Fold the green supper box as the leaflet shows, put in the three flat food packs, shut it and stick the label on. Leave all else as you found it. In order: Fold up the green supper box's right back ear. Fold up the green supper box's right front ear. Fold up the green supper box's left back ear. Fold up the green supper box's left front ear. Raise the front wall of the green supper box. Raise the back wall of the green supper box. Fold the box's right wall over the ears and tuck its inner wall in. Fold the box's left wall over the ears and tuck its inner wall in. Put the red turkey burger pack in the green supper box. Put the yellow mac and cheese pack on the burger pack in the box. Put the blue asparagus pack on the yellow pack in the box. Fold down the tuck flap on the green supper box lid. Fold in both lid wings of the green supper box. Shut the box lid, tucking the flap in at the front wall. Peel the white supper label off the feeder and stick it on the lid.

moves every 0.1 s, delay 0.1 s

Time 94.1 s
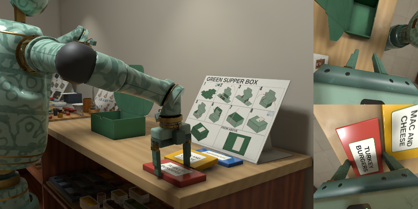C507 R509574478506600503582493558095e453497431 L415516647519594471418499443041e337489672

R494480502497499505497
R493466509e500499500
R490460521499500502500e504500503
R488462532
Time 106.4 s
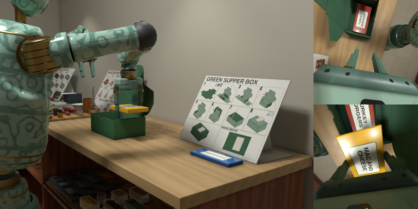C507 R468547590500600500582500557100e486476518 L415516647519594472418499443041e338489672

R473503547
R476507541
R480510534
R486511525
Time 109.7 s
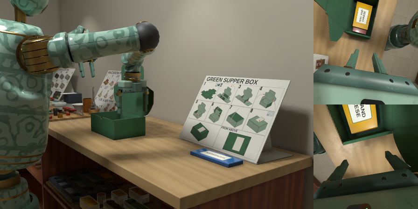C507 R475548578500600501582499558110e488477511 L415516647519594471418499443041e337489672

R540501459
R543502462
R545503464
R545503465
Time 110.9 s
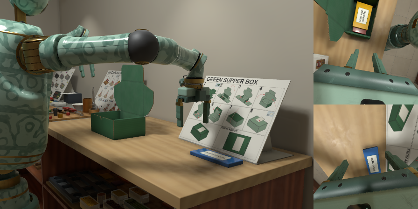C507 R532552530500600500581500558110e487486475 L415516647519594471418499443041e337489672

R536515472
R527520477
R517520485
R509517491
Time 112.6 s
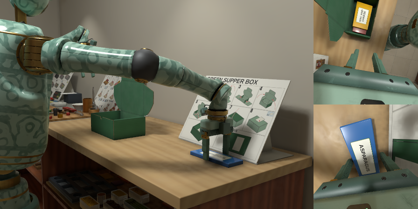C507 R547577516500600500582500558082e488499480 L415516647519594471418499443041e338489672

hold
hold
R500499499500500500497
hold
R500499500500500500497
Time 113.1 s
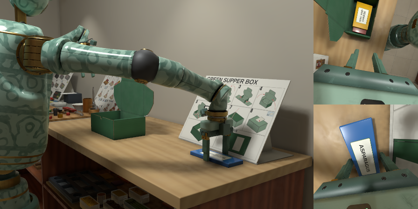C507 R547577516500600500582500558079e488499480 L415516647519594471418499443041e338489672

hold
R499500500500500499497
hold
R500499500500500500497
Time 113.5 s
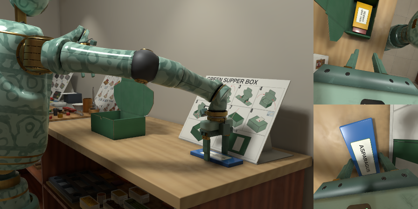C507 R547577516501600500582499558073e488499480 L415516647519594471418499443041e338489672

R500499500
R499499500500500500497
hold
R499495500500500500497
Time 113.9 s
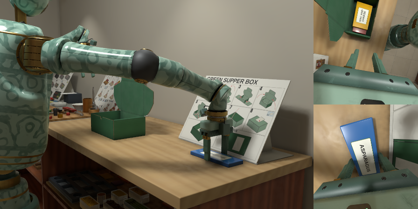C507 R547577516501600500582499558069e488499480 L415516647519594471418499443041e338489672

R499488501
R497477503
R494467505
R487462510
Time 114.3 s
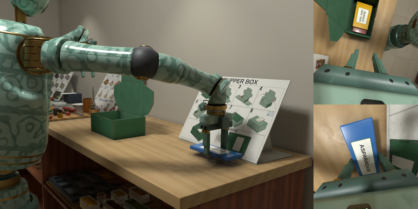C507 R546571517501600500582499558069e488497478 L415516647519594471418499443041e338489672

R478462518
R469469525
R462480529e499486496
R458488531500500501500
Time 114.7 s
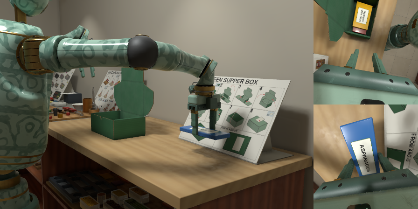C507 R536556526501600500582499558069e487490473 L415516647519594471418499443041e338489672

R456491532
R456493533
R456493533
R456493533
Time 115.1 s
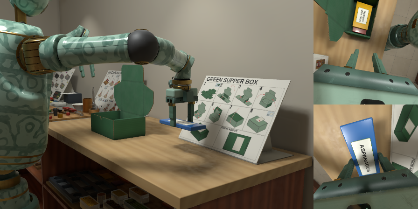C507 R518553540501600500582499558069e487486474 L415516647519594471418499443041e338489672

R456493533500500501500e504490520
R456493533e504488524
R456493533
R457493533
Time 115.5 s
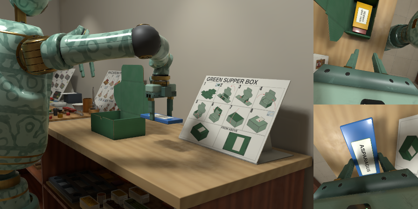C507 R499550554501600500582499557069e488482482 L415516647519594471418499443041e338489672

R458493534
R459494535
R462495538
R465496541
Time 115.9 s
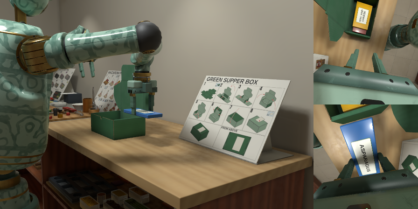C507 R484548567501600500582499557069e489478496 L415516647519594471418499443041e338489672

R468497543500500500500
R470499544
R472499545
R473500546
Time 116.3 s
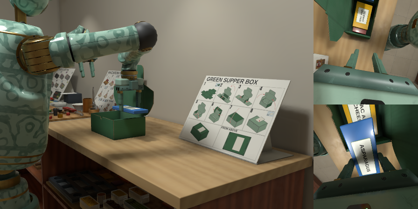C507 R469547589501600500582500557069e486476517 L415516647519594471418499443041e338489672

R473502546
R474506542
R478509536e479507536
R484511528e482507527
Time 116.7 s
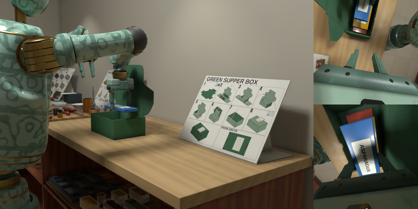C507 R457549608501600500582500557069e478478538 L415516647519594471418499443041e338489672

R489511519
R494508510
hold
R501500501
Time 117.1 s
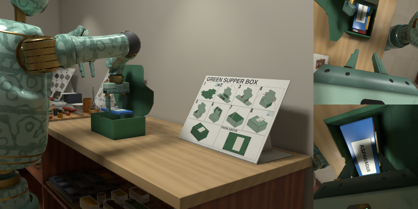C507 R453553615501600500582500557069e472481547 L415516647519594471418499443041e337489672

hold
hold
R500511499 L510492502496500498500
R500523499 L523483504492500495500
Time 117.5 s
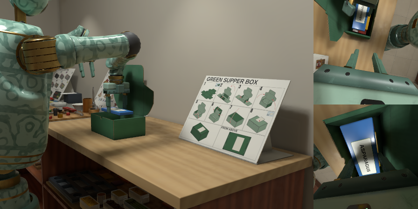C507 R453554615501600501582499557069e472481547 L416516647520594471418499443041e337489672

R500529500 L534477505489500491500
R500527500 L540473506486500489500
R500521499 L543472506485500489500
R500513499 L544474504485500489500
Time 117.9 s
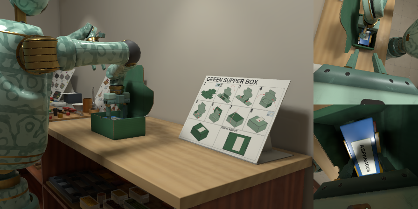C507 R453565615500600500582499558069e472489548 L429507649529585457418499443041e347489671

R500506499 L541480501488499491500
L536488499492499493500
L529494498496500496500
L521497498
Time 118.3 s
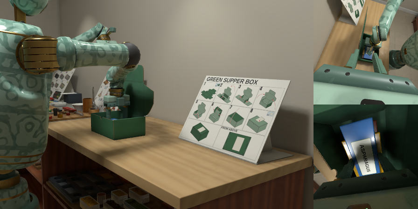C507 R453568615501600501582499557069e472491548 L448498650539571442418499443041e361489668

L511498498500499499500
hold
L500500500
L500500500500500500500
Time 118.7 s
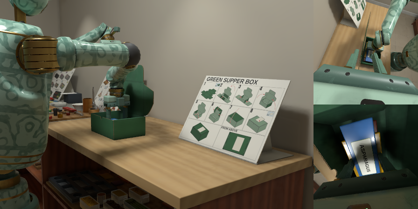C507 R453568615501600501582499558069e472491548 L452498649540571442418499443041e366489667

hold
R500502499500501500512
R500501499
R500497500
R499485500
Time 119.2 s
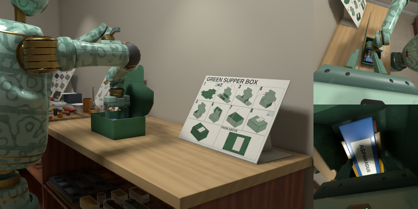C507 R453568615501600501582499557081e472491548 L452498649540571442418499443041e366489667

R498474497
R497467488
R496466478
R494476466
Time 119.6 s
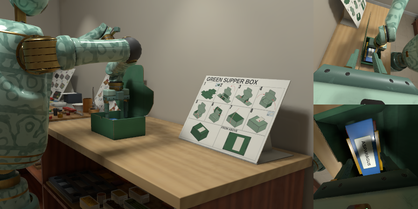C507 R453559613501600501582499557081e473485546 L452498649540571442418499443041e366489667

R493488456 L500501498
R493495451 L505509492
R493497452e514488469 L511518484
R497503458e511493473 L515524479
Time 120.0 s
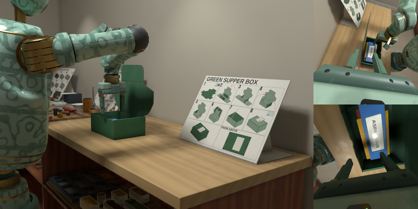C507 R450552596501600501582498557081e480477533 L453499648540571442418499443041e366490667

R502508466 L514525479
R504511476 L511520483
R504512485 L508514487
R503510493 L504507494
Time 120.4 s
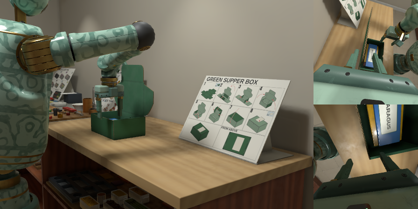C507 R450554582501600501582499557081e485476522 L459510639540571442418499443041e370497665

R501508498 L501502498
R499505499499500500500
L500500500
R500505499
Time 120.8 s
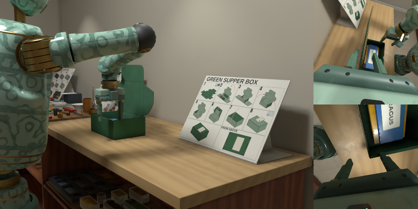C507 R451557580501600501582498557081e485477521 L460511637540571442418499443041e370498665

hold
hold
L500499501500500499460
L500500501501499498500
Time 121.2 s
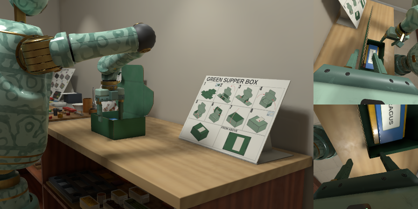C507 R451557580502600502582498557081e485477521 L460511638540571442418499443038e370498665

L499500500504499495500
L498500499507500491500
L496502498513499483500
L493503496520499474500e463521509
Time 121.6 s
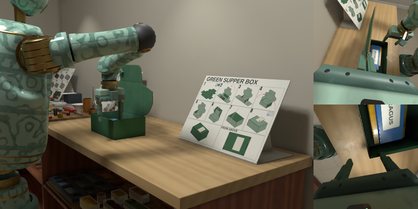C507 R451557580502600502582498557081e485477521 L459512637548570447419513443002e367500666

L492506495525499466500
L492509495529499461500
L492512495531499458500
L493514495531499458500
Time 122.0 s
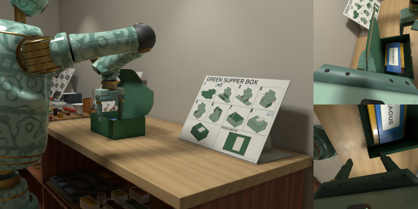C507 R451557580502600502582497557081e485477521 L455514635582550471443571459002e349513668

L496515496531500458500
L498515497531500458500
L500515499530500459500
L502514501529499461500
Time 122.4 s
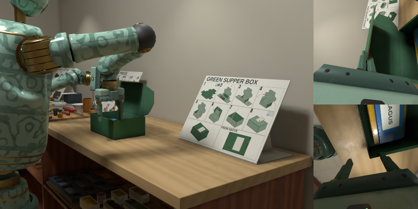C507 R451557580502600502582497557081e485477521 L453520633598499483501600500003e332535658

L503512503527499464500
L504510503523499468500e519518485
L503506502518499475500
L502503502511499484500
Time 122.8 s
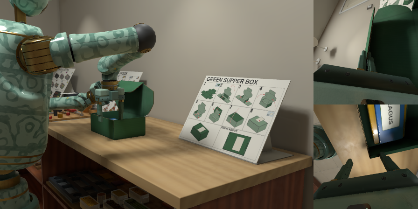C507 R451557580502600502582497557081e485477521 L455525634589461475545583532002e334546649

L500497501497499502500
L497491499484499520500
L495486497475499532500
L496484496471501537500
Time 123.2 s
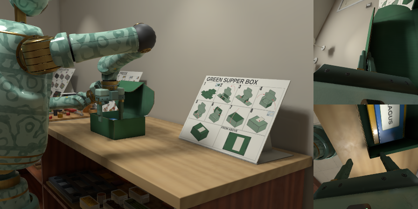C507 R451557580502600502582497557081e485477521 L454524634592468479537589527002e333546649

L497484497470501538500
L498485498472501536500e513463528
L499490498483501523500
R500505499 L499497499494501508500
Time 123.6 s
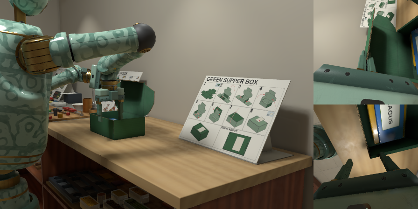C507 R451557580502600501582498557081e485477521 L453518633597516483482598488002e333534659

L499500499
hold
R501504499499500502460 L500500500499501500520
R508497498498504503460
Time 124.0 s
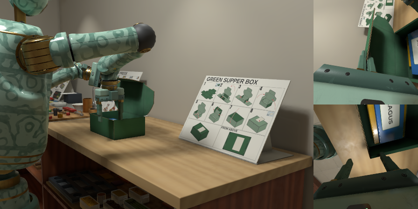C507 R451557580502600502582498557081e485477521 L453518633597518482480597486002e334531661

R516488496498510505460 L499500500500500500500
R527478496499515506460 L493498500
R536473496499519506500 L485495501
R542475497498520506500 L477494506497498503500
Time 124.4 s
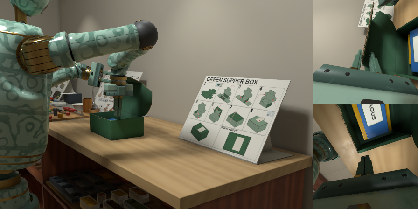C507 R458552579496600500589503545001e487475515 L452518634597517482480597486022e333531661

R544479498498520506500 L472493511494494508500
R545481498499521506500 L474495516488488517500
R546482498499521506500 L479497521483482525500
R547483500499520506500 L484499527480478530500
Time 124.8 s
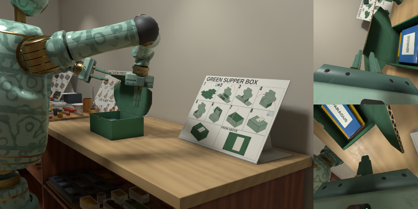C507 R479541578486599501598514512000e488473506 L440515640594533491466589470022e324523664

R546483505499520506500 L489502531479477531500
R542483514499520506500 L492503533479477531500
R537484522499519506500e496505529 L493503532479478531500
R522487528499513503500e496513534 L496504532479478530500
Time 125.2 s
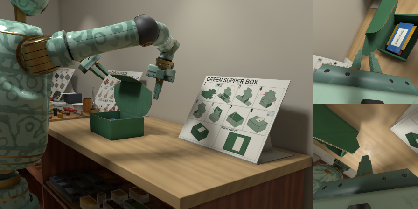C507 R499534581477597506595524482000e487472509 L436516653570572504449553432022e333509670

R505491529499506501500e495515532 L501506531479478530500
R493496524e495511522 L508509529479478531500
R489498516 L514510525480478530500
R492499507 L516512517482480527500
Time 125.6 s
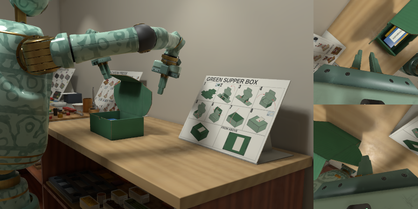C507 R501531592475596506593526473000e485477521 L438520667530595493462506408022e352496671

L516514509484482524500
L515516504487485520500
L512517497492490514500
L508518492495494508500
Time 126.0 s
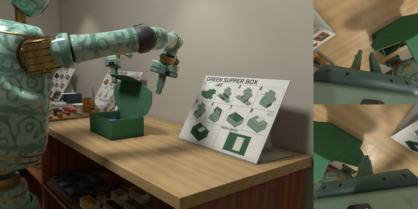C507 R500531593475597507593526473000e485477523 L444525671503597477487478403022e375487663

L504515490
L502510492
L501505495
L500502498
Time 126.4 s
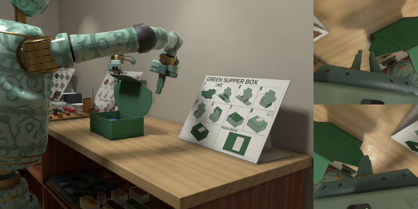C507 R500531593475597507593526473000e485477523 L447531668497596473494473404022e380489660

hold
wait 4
R499500499
hold
hold
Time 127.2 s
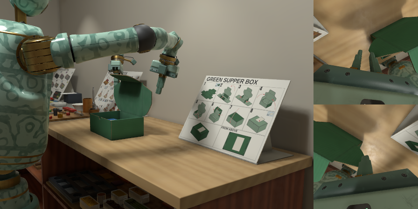C507 R499531593475597507593526474000e485478522 L447531667497596473494473404022e380489660

R498499498 L499499498500500500478
R490499488500502500500 L495499492500502500500
R482500478500504500500 L490499486500503500500
R478501476501503500500 L484500483500501499500
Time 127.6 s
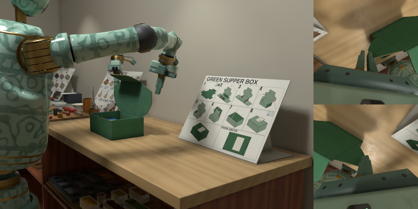C507 R498531591475597507593526472000e486477519 L446531666497596473493473404000e379490660

R477502481502500499500 L480502483501501498500
R475503487503491497500 L479504482501509496500
R474504492504479496500 L483504479502521494500
R473503498506466495500 L489503476503534492500
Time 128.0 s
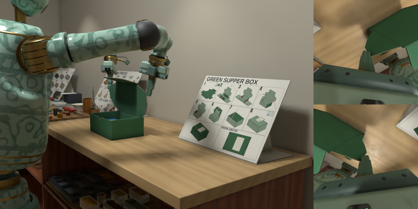C507 R488532583478597509594524476000e488476506 L438532659498597475486475404000e368492666

R472502504507456493500 L494501473503544491500
R472502510508451494500 L499501471502549491500
R473503514507450496500 L503502470501550492500e514518493
R478504515506450501500 L507504474497550495500
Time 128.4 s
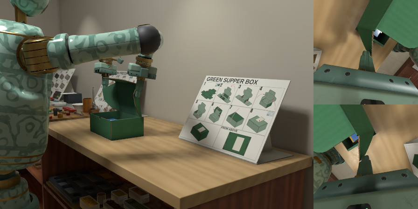C507 R477533584483598506592514536000e489480508 L435533648498598480431484429000e366497667

R483506513504451506500 L507506479493549498500e522505489
R487514506503459509500 L502514485490542500500e514500493
R488521499503469509500 L494521489490532501500
R487521493503483504500 L488521490496517499500
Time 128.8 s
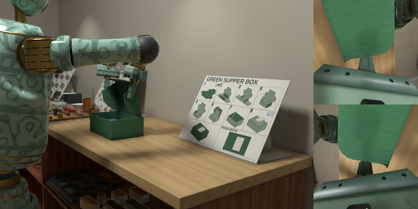C507 R469536589474597498546514588000e487488518 L437537639487596476401485492000e374500663

R485518490503494497500 L486516489501505495500
R485517489505500492500 L485516490505500492500
R486519490507501490500 L486518491507500490500
R488522491507501490500 L488520491507500490500
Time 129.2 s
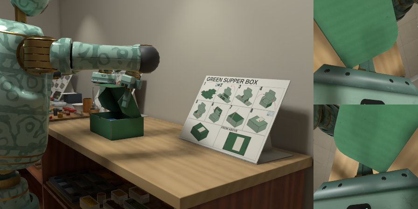C507 R464545586477597499532508594000e488495515 L431545635489597478401490508000e369508664

R488522492506501490500 L488520491507499490500
R488521492504502492500 L488519492505498492500
R489516492503505494500 L489516493504496495500
R493506493499512497500 L492511495504496498500
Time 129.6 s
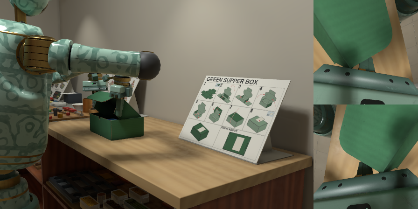C507 R458553583491599509534495594000e489500510 L426554631503599487400504506000e359518664

R497493493497520497500 L495507497503496501500
R497478493499528491500 L497505498502497502500
R496468491502532485500 L498504499
R495465492508531484500
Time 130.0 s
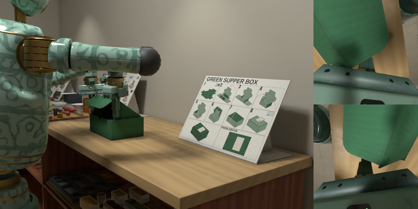C507 R456551580502600509558491581000e489494511 L423557630505600492400505501000e357520664

R495467495513526486500
R497480497509515491500
R499493499
R500499500500501500500
